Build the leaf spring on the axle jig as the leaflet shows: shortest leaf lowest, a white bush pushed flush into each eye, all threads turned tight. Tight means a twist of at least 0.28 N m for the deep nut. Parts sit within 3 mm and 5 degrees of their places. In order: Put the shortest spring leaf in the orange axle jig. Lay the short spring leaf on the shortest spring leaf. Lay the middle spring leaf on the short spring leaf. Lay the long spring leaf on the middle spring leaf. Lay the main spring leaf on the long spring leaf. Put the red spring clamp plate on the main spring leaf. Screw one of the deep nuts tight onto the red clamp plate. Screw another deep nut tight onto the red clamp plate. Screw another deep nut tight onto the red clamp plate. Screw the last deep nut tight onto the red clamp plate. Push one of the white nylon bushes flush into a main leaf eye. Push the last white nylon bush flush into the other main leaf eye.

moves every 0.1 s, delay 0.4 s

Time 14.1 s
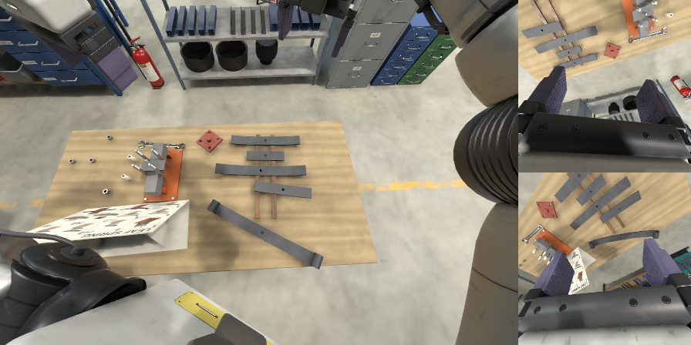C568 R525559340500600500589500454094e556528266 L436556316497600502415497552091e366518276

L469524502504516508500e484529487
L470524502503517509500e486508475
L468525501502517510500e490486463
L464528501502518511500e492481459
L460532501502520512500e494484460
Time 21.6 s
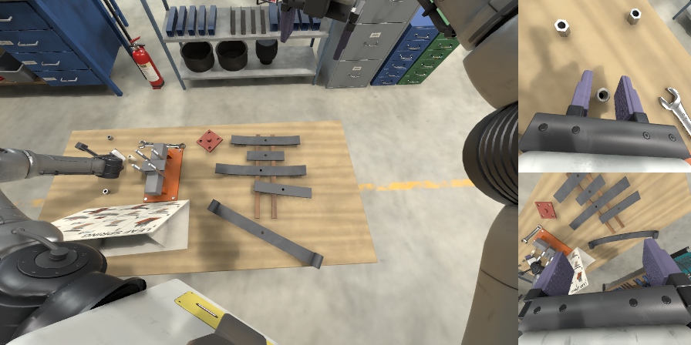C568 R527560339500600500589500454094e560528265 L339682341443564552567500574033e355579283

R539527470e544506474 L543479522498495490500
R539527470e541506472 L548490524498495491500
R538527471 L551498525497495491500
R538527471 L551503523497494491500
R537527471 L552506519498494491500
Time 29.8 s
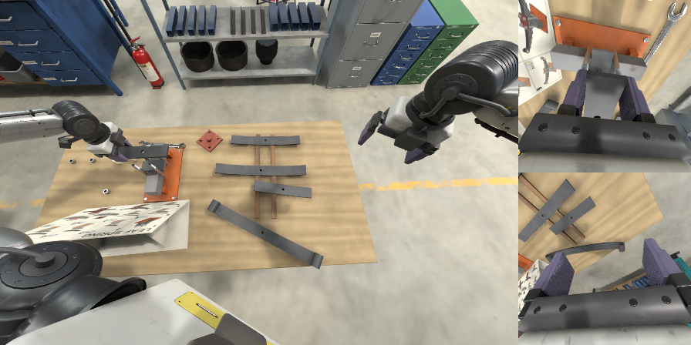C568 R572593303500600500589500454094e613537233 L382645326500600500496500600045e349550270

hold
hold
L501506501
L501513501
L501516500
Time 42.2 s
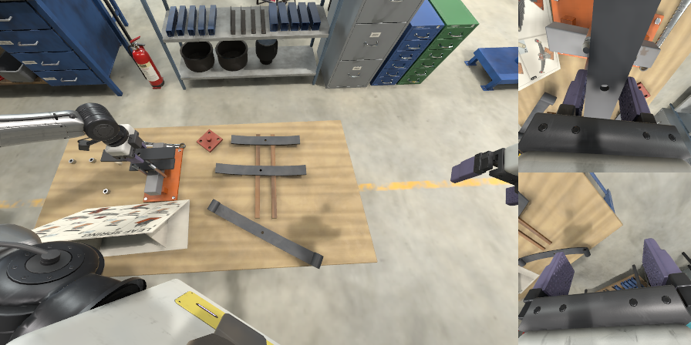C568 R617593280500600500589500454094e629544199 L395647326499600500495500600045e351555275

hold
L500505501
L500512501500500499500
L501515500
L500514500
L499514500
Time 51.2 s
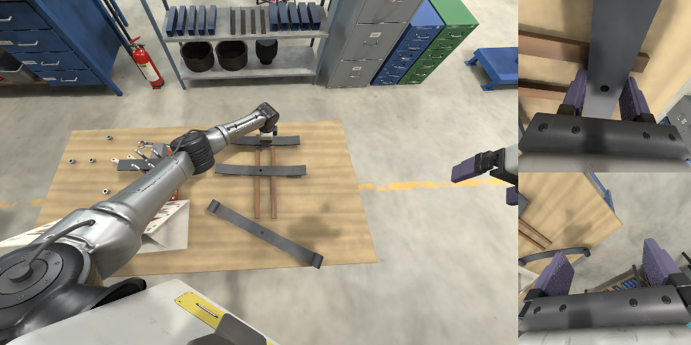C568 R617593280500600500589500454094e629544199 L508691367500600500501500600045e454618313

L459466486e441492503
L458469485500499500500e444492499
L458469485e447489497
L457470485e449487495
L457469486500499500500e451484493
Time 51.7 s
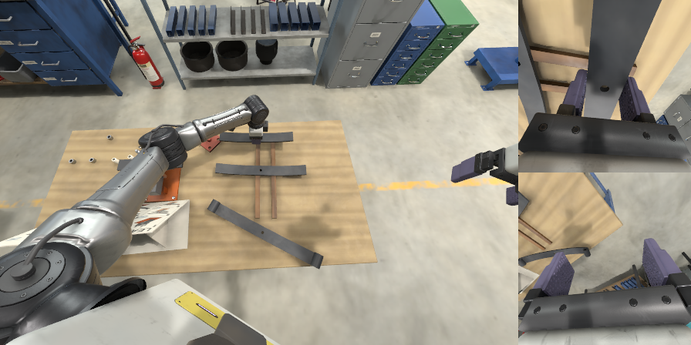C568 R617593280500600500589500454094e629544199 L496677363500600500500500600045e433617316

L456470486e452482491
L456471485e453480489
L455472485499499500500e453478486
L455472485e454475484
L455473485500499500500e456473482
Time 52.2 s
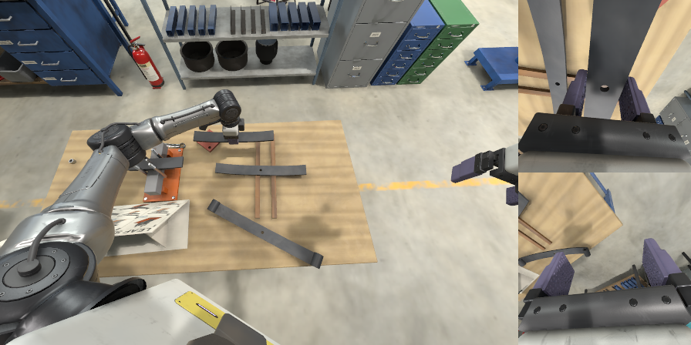C568 R617593280500600500589500454094e629544199 L473662354500600500499500600045e405612313

L454474484e457469480
L453476484500499500500e459466478
L453477485e460463475
L452479484e463459473
L451482483e466454471
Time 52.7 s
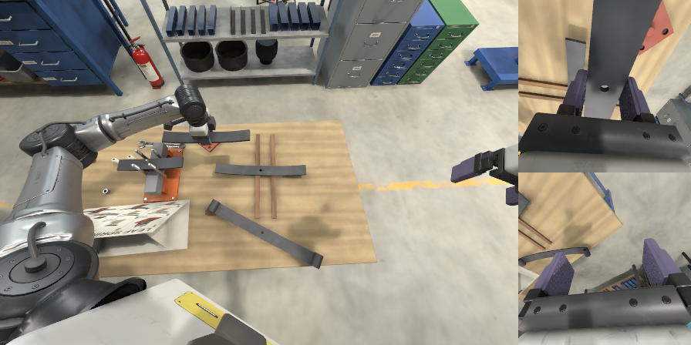C568 R617593280500600500589500454094e629544199 L449650345500600500498500600045e381600306

L450487483500499500500
L450492484
L450499484500499501500
L451504484
L457508485500499501500
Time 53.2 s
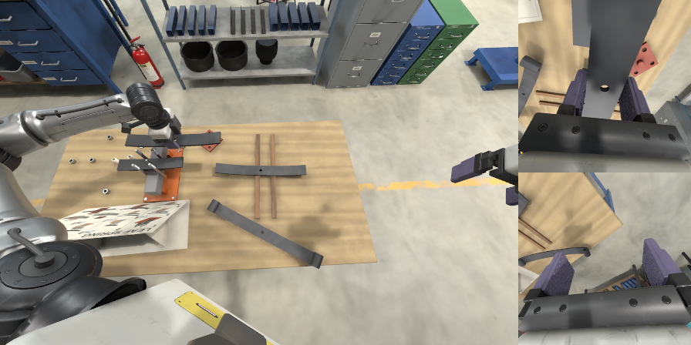C568 R617593280500600500589500454094e629544199 L424641336501600500497500600045e361580292

L464509488
L476511493500499501500
L487510497
L495506499
hold
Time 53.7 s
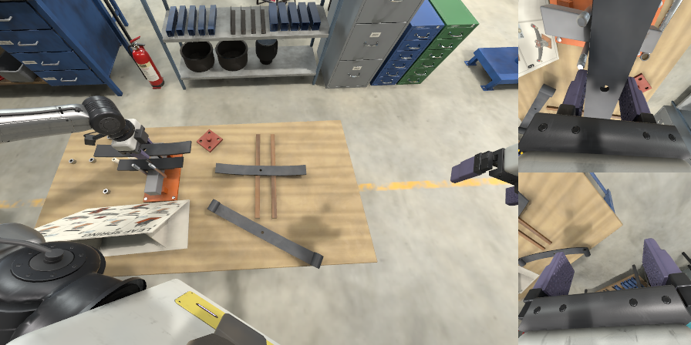C568 R617593280500600500589500454094e629544199 L400644327501600500496500600045e352557278

hold
hold
hold
hold
hold
L499496501
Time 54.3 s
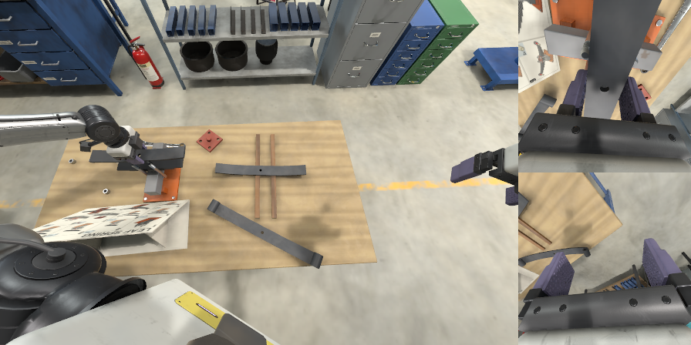C568 R617593280500600500589500454094e629544199 L395649326500600500495500600045e351554276

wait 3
L500504501
L500511502
L500516501
L500516501
L499515500
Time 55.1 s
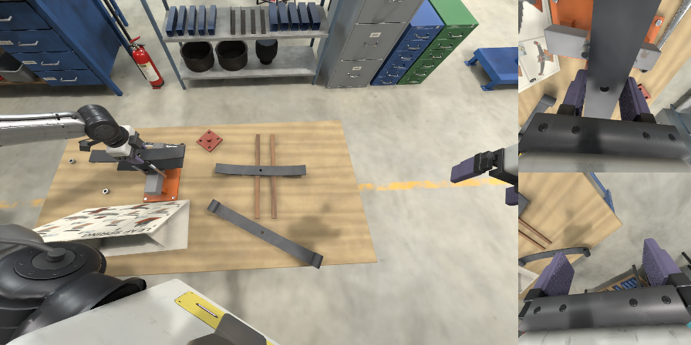C568 R617593280500600500589500454094e629544199 L395648326500600500495500600045e351554276

L499515500
L499515501
L500515501
L500512501
L500507500
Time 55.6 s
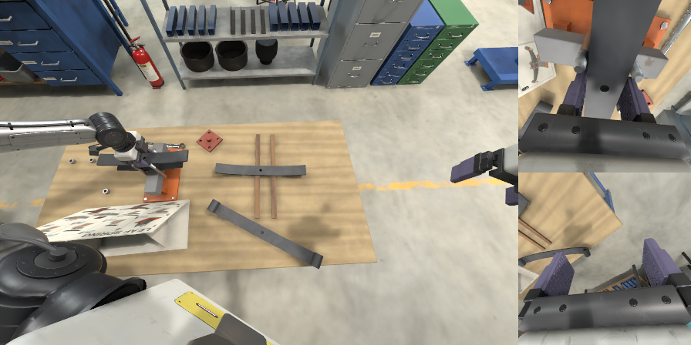C568 R617593280500600500589500454094e629544199 L395657326500600500495500600045e352560279

L500502500
hold
L499499501501500500500
hold
hold
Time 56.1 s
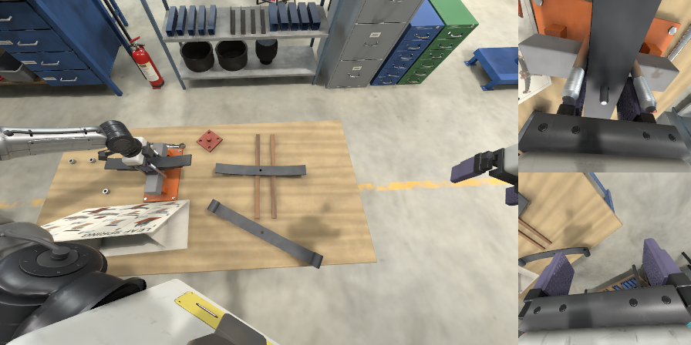C568 R617593280500600500589500454094e629544199 L395665326500600500495500600045e353565281

L500497501500500500500
hold
hold
hold
L499500500500500500510
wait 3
L500500500
hold
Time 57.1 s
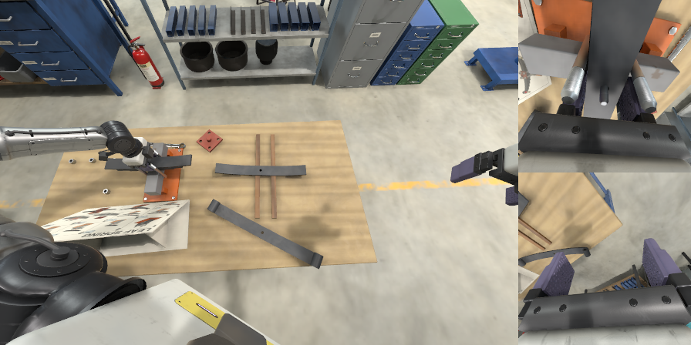C568 R617593280500600500589500454094e629544199 L395665326500600500495500600045e353565281

L501499500
L500491500
L499480500501500500500
L499467500
L500456500
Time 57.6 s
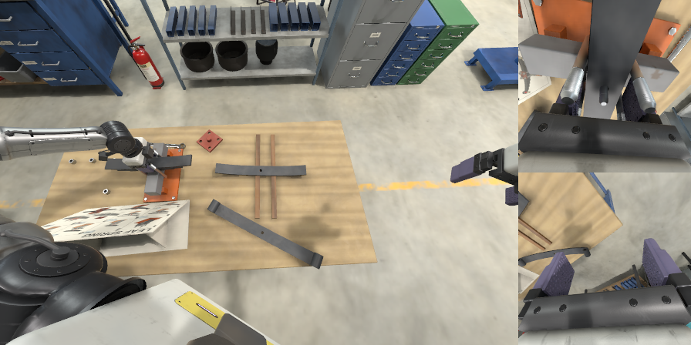C568 R617593280500600500589500454094e629544199 L395665326500600500495500600055e353565281

L501449500
L503448501
L518463501
L536483501499501500500
L548503501
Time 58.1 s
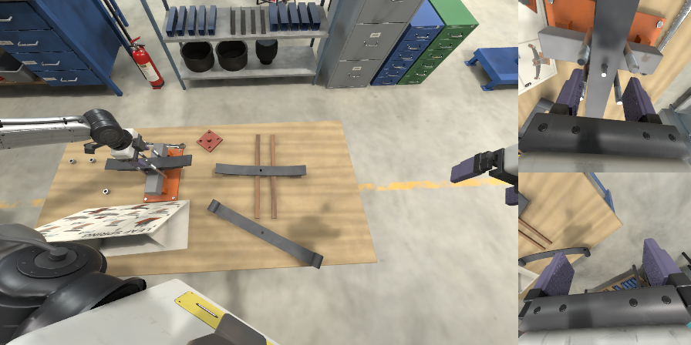C568 R617593280500600500589500454094e629544199 L395647326500600501495499600055e351553276

L550514501500501499500
L551520501500501499500
L550520501500501500500
L551520501500501500500
L551520502500501500500
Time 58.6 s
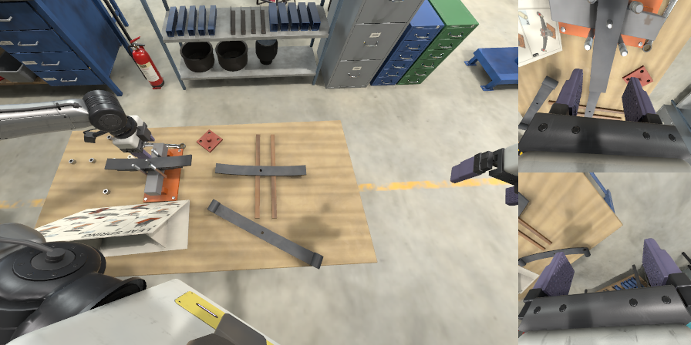C568 R617593280500600500589500454094e629544199 L410638327499600500496500600055e352556278

L551520502500501500500e533551525
L550520501
L550519501500501500500
L550519501500501500500
L550519501
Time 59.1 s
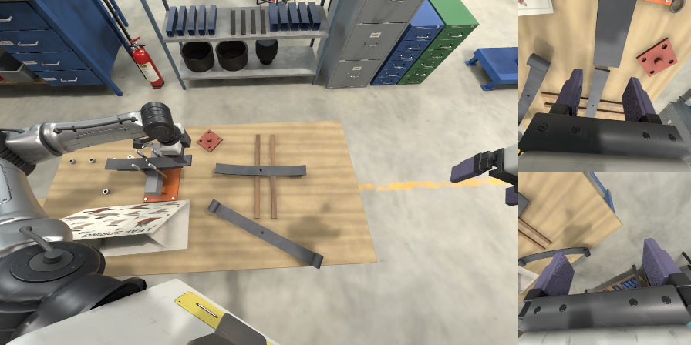C568 R617593280500600500589500454094e629544199 L437649328500600500498500600055e362586292

L550520501501501500500
L550520501
L550519501500501500500
L550519502500501499500
L550519502500501499500
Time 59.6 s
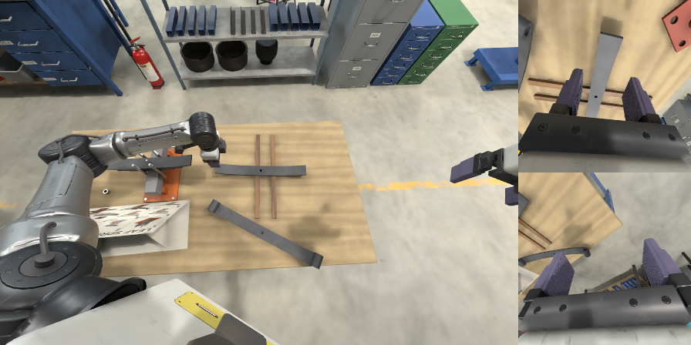C568 R617593280500600500589500454094e629544199 L466660328499600500499500600055e388612304

L548519501500501500500
L545519500501501500500
L533518500501501500500
L519517500
L507511501
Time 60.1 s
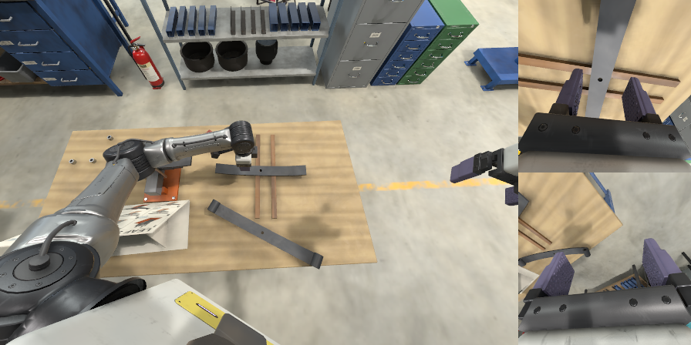C568 R617593280500600500589500454094e629544199 L490670329500600500501500600055e409622308

L502505500
hold
hold
L500507500
L500515500500500499500
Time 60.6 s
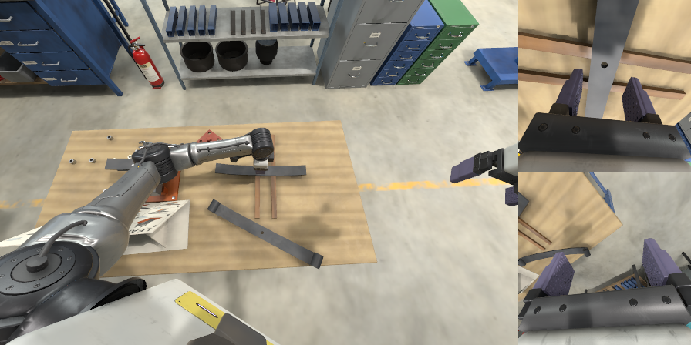C568 R617593280500600500589500454094e629544199 L503677329499600500502500600055e424627308

L500523500
L500525500
L500519500
L500510500
L499508500
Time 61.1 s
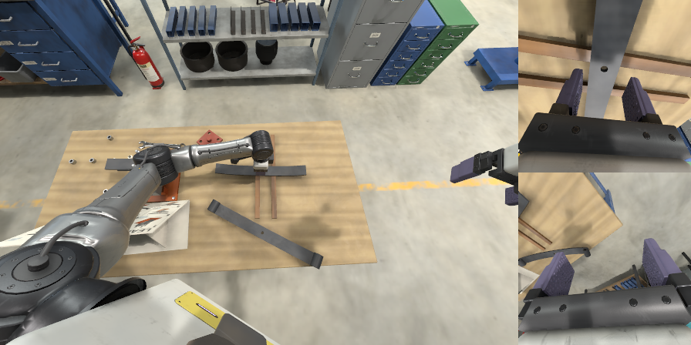C568 R617593280500600500589500454094e629544199 L503682329500600500502500600055e424628307

L499510500
L500508500
hold
hold
L500499500
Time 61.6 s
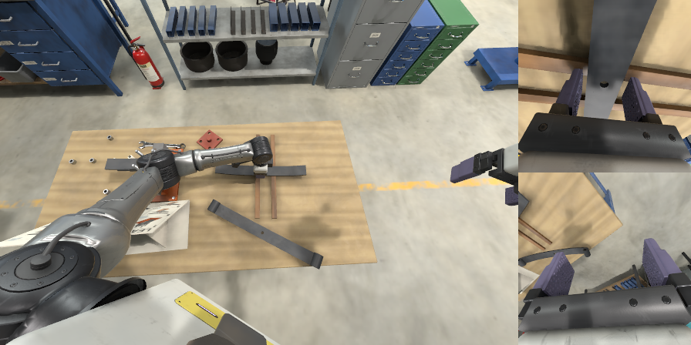C568 R617593280500600500589500454094e629544199 L502691329500600500502500600055e425631304

L500499500500500500460
L500500500500500500460
L500500500500500500460
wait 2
L500500500500500500460
L500498500500500500490
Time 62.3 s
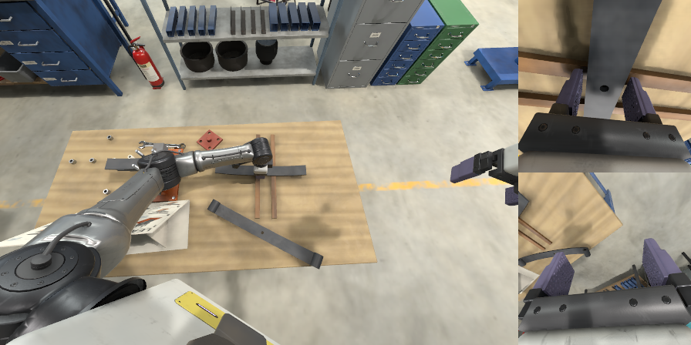C568 R617593280500600500589500454094e629544199 L503691329500600500502500600055e426631304

L500490500500500500490
L500478500500500500490
L501461502
L501448504
L498443504
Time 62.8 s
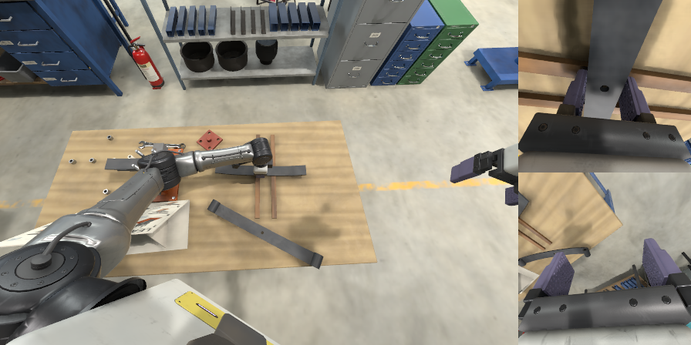C568 R617593280500600500589500454094e629544199 L502691329500600500502500600045e426631304

L492444503
L479451505e478479512
L468456508500499500500e469478509
L459461510e463478505
L457464510500499500500e460478501
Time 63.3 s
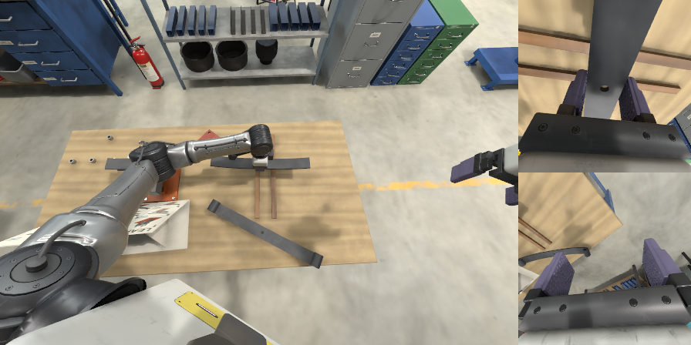C568 R617593280500600500589500454094e629544199 L501670329500600500502500600045e423626308

L455469509500499500500e458478497
L452474506e456477494
L449482502500499500500e453477489
L447489499500498500500e451477483
L446494497e451473480
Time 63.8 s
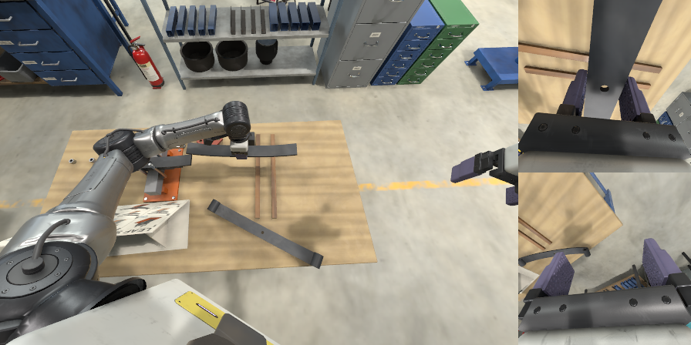C568 R617593280500600500589500454094e629544199 L483651333500600500501500600045e407615312

L446496496500499501500
L445496496
L445496495500498501500
L446496495
L446496496
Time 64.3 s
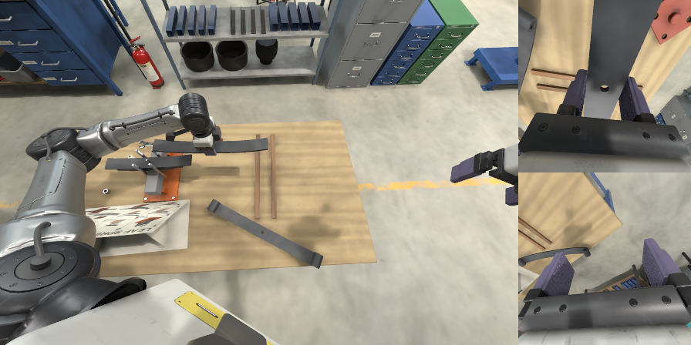C568 R617593280500600500589500454094e629544199 L456645332501600500499500600045e382603304

L446496496500499502500
L446496496
L446496495500498501500
L447496496
L451496496
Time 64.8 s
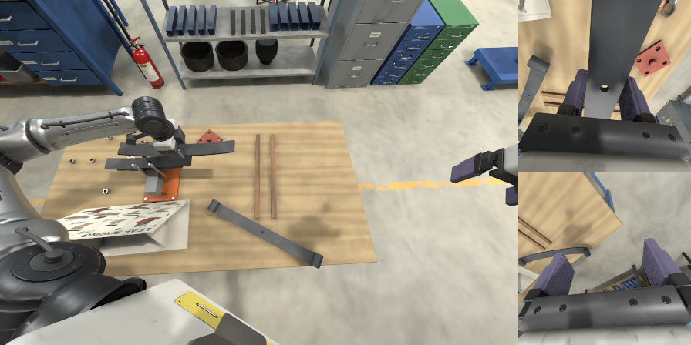C568 R617593280500600500589500454094e629544199 L427645329501600500498500600045e360582291

L459498497500499502500
L472503498
L484507499
L494504500
hold
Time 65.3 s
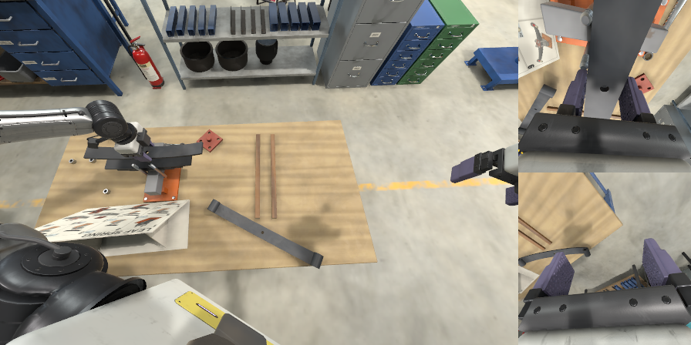C568 R617593280500600500589500454094e629544199 L401645327501600500496500600045e352555279

hold
L500503501
L500510501500500499500
L500513501
L499512501
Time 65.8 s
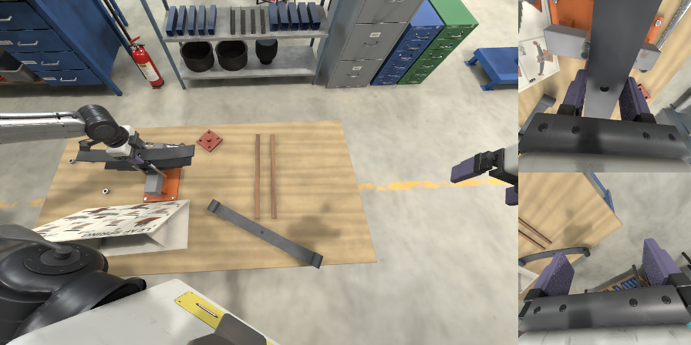C568 R617593280500600500589500454094e629544199 L395648326500600500495500600045e352552277

L499512501
L500512500
L500511501
L499511501
L499509501
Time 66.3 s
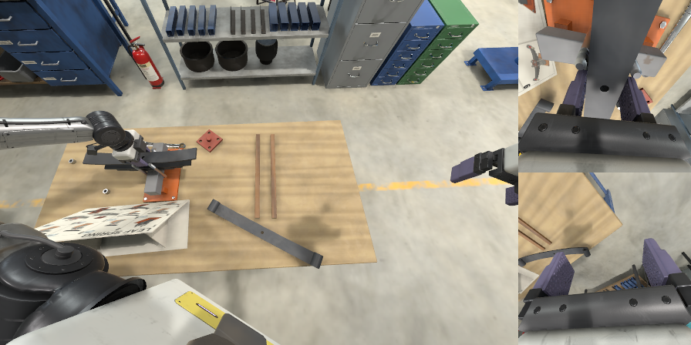C568 R617593280500600500589500454094e629544199 L395655326500600500495500600045e352556279

L500506500
L500501501
L499499501
hold
hold
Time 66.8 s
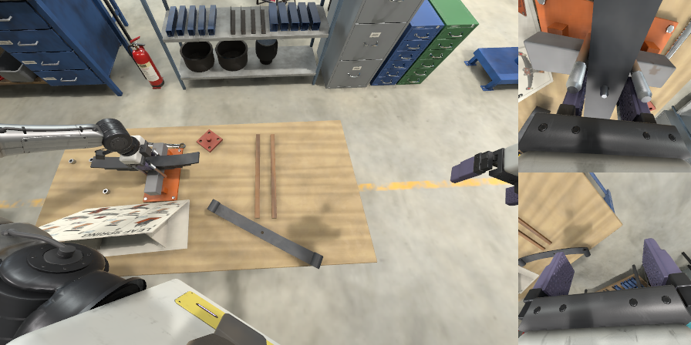C568 R617593280500600500589500454094e629544199 L395663326501600500495500600045e353562281

L500496501
hold
hold
hold
L499500501500500500510
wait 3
L500500499
L501495499
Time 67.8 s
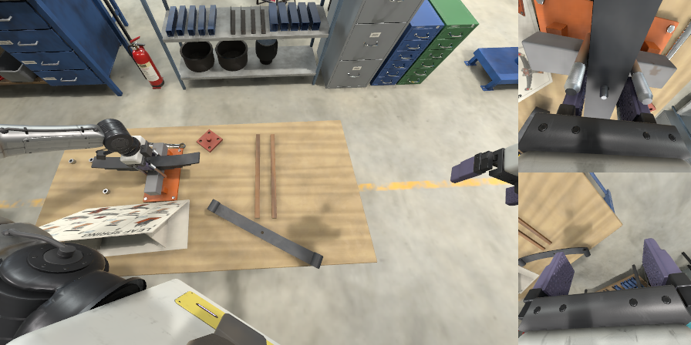C568 R617593280500600500589500454094e629544199 L395663326501600500495500600045e353563281

L500487499
L499478500
L499472500
L500473500
L500479500
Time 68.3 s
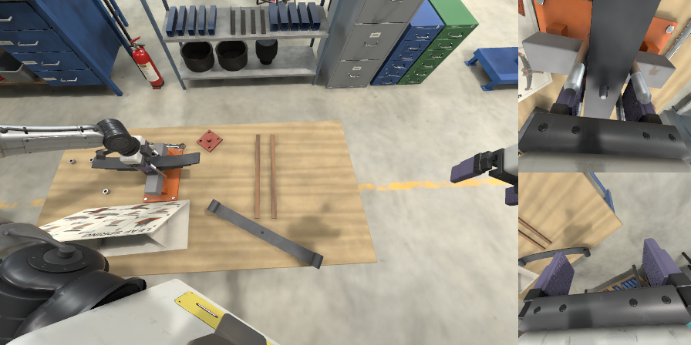C568 R617593280500600500589500454094e629544199 L395662326501600500495500600055e353562281

L501487499
hold
hold
hold
hold
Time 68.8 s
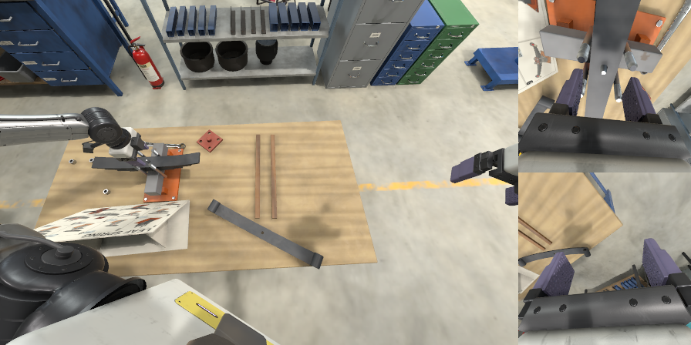C568 R617593280500600500589500454094e629544199 L395650326501600500495500600055e352553278

hold
hold
L500501500
hold
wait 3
Le497505496
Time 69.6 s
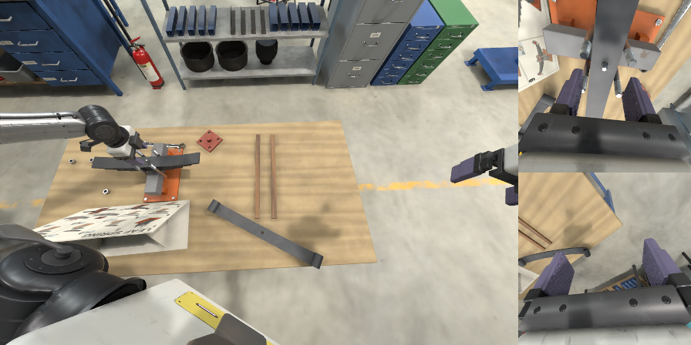C568 R617593280500600500589500454094e629544199 L395649326501600500495500600055e352552278

Le496509495
Le496510495
Le495509493
hold
Le496508494
hold
